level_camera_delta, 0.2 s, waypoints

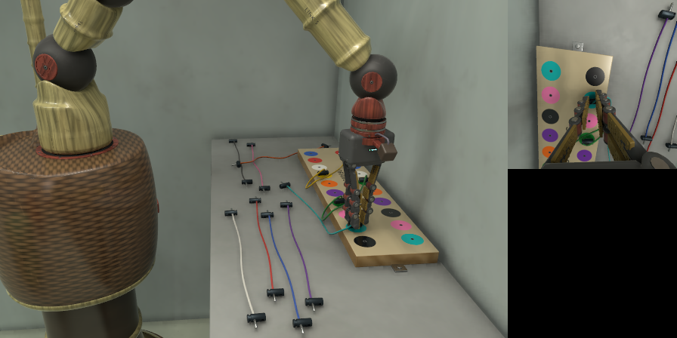R 212 417 781, 0 100 1, -97 0 -25, 14. Base. Camera 475, 0 37 93, 100 0 0

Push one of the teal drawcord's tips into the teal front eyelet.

R496473507499499500526 B500500500
